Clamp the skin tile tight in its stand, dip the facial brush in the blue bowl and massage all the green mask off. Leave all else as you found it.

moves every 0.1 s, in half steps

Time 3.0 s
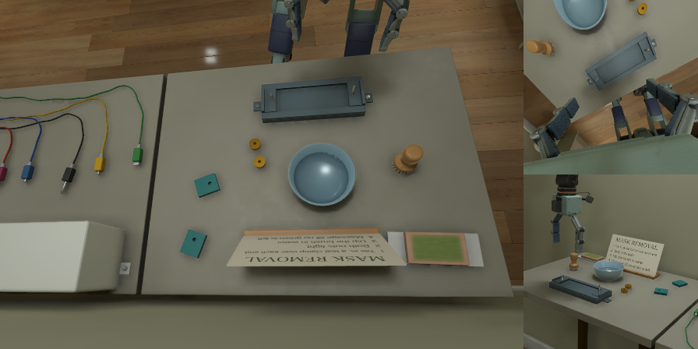C570 R520607346500600499404500528138e524499425

hold
B505498500
B517494500
B532489500
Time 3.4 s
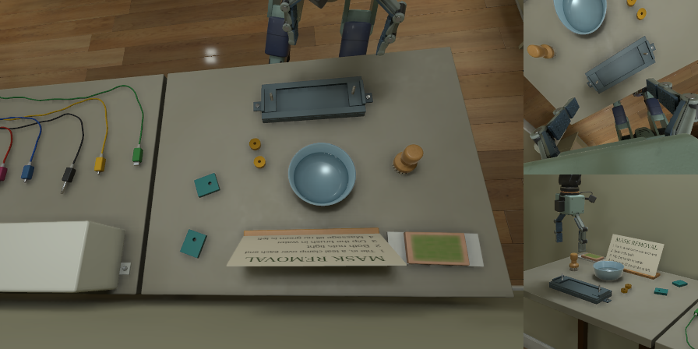C570 R518607343500600499404500528138e522499423

B543485500
B548483500
B546484500
B537487500
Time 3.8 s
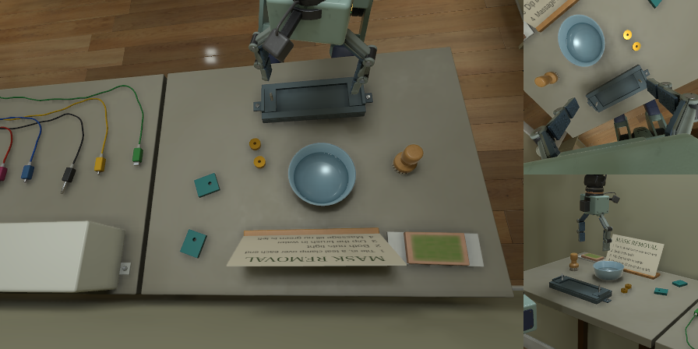C570 R505607325500600499404500528138e510499406

B522492500
hold
hold
hold
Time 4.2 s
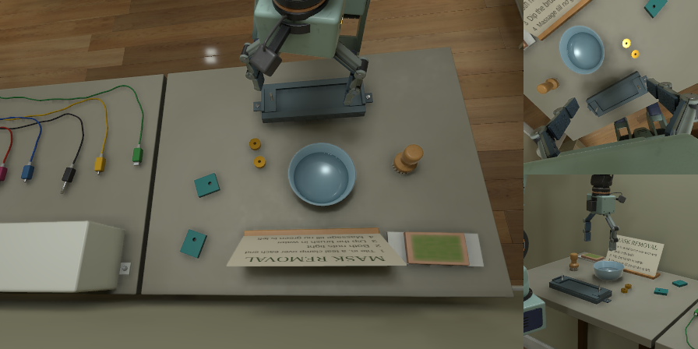C570 R503607322500600499404500528138e507499401

hold
hold
R500486500
R505476494500502500495
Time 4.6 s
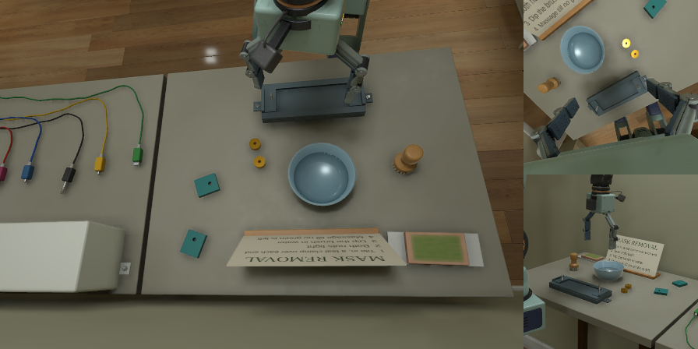C570 R503605322500600499404500528138e507499402

R523482476500516500500
R541498452500530500488
R555514435502538500500
R562526428500542500492
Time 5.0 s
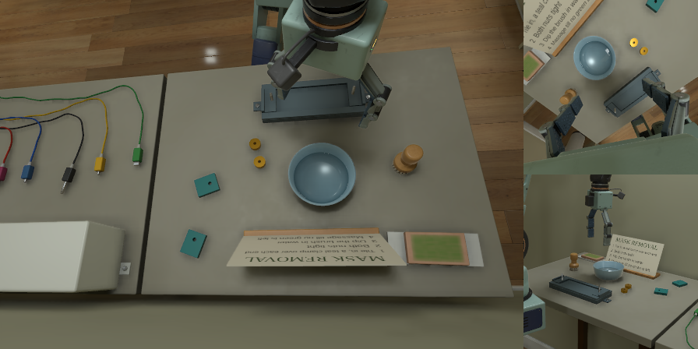C570 R513606311500600500413500550124e509501394

R566534424498544500500
R566534426498544500492
R564532426498544500500
R564532426498544500492
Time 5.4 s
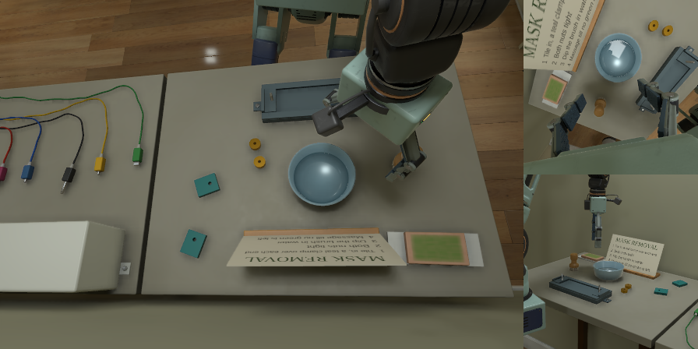C570 R527613295500600500435500576111e515509377

R564534426498544500500
R564534424498544500492
R564532424498544500500
R562532426498544500492
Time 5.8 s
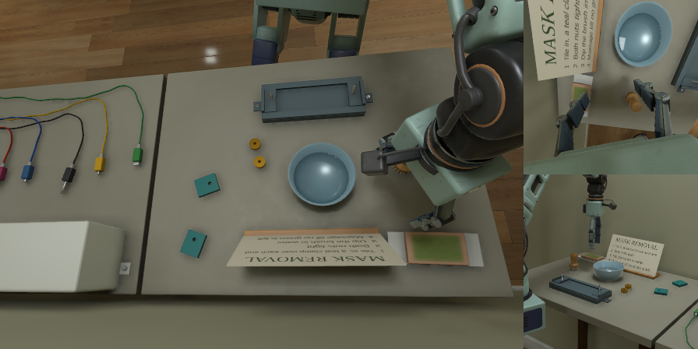C570 R542620279499600501464499593098e524522362

R566532426498546500500
R562534428498544500493
R557530431498540500500
R551530437498536500500
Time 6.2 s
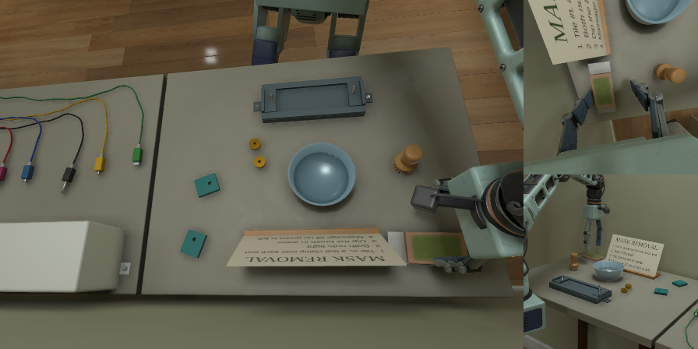C570 R555626264499600501495499600087e533542348

R537532458498526498500
R521534476496514498500
R507524489
R502516496498500500500
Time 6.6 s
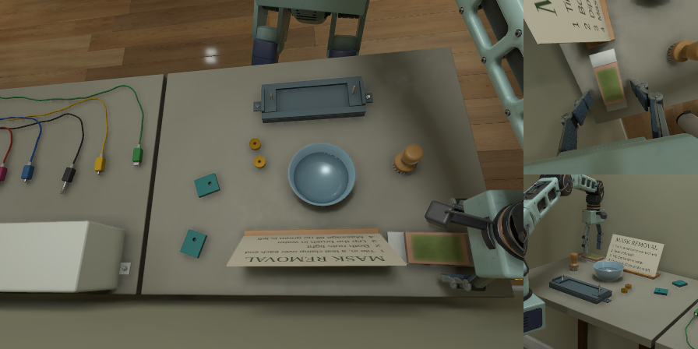C570 R559633259500600500504500600087e536554343

R500510500
R500506500
hold
hold
hold
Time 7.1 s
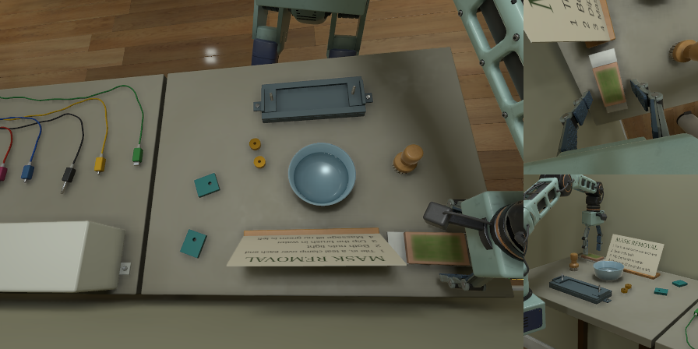C570 R559634259500600500504500600087e536555343

R498510498500502500497
R496520500500502500487
R496528500
R498526500
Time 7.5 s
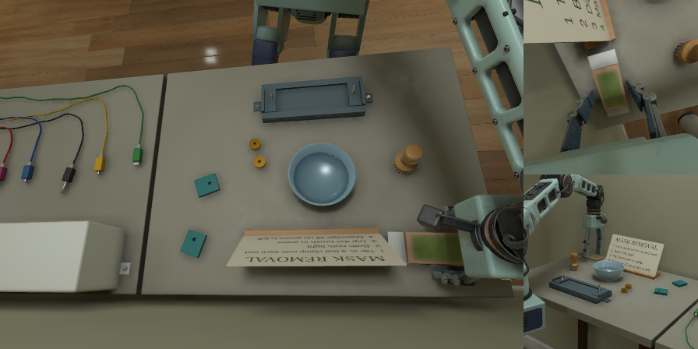C570 R559638259500600500505500600074e536556343

R500518500
R500508500500500500478
R500502500
R500502500
